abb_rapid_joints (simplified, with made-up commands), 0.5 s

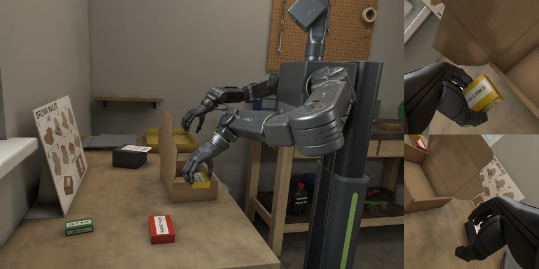R joints 32 74 -43 132 53 -43 17, 459 -204 966, 27 7 -96, 72 64 25, 49, tips 12 9 104, 18 70 106, 3 70 105, -11 70 102, -23 72 92. L joints 63 62 -85 132 30 -81 88, 446 213 902, 1 -1 -100, -97 -22 -1, 45, tips 12 -9 105, 18 -67 105, 3 -67 105, -11 -67 102, -23 -66 92. Torso joints 733. Base. Camera 491 1049 1221, -6 -98 -21, -100 5 5
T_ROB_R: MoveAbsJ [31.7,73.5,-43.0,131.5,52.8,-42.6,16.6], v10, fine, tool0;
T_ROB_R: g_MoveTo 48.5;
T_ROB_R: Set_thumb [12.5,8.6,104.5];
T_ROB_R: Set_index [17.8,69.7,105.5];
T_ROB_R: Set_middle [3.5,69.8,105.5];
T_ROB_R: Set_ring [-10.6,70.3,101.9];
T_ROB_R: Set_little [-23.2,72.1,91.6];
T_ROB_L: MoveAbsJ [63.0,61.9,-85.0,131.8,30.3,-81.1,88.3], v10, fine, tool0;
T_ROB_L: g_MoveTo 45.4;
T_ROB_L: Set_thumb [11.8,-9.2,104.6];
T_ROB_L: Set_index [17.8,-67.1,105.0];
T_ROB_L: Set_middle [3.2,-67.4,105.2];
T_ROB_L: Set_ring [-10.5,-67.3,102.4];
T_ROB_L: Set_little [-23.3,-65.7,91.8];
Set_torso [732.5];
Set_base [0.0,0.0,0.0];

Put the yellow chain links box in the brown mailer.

T_ROB_R: MoveAbsJ [31.4,73.5,-42.7,131.6,52.8,-42.6,16.6], v10, fine, tool0;
T_ROB_R: g_MoveTo 48.7;
T_ROB_R: Set_thumb [12.5,8.6,104.4];
T_ROB_R: Set_index [17.5,70.4,105.0];
T_ROB_R: Set_middle [3.5,69.4,105.2];
T_ROB_R: Set_ring [-10.5,69.6,102.4];
T_ROB_R: Set_little [-23.2,71.3,91.8];
T_ROB_L: MoveAbsJ [96.5,31.5,-123.1,127.9,40.8,-81.2,123.6], v400, fine, tool0;
T_ROB_L: g_MoveTo 30.5;
T_ROB_L: Set_thumb [11.6,-22.7,103.1];
T_ROB_L: Set_index [17.7,-60.4,104.5];
T_ROB_L: Set_middle [3.3,-64.6,104.5];
T_ROB_L: Set_ring [-10.3,-65.7,102.3];
T_ROB_L: Set_little [-23.1,-64.5,91.9];
Set_base [0.0,-0.1,0.0];
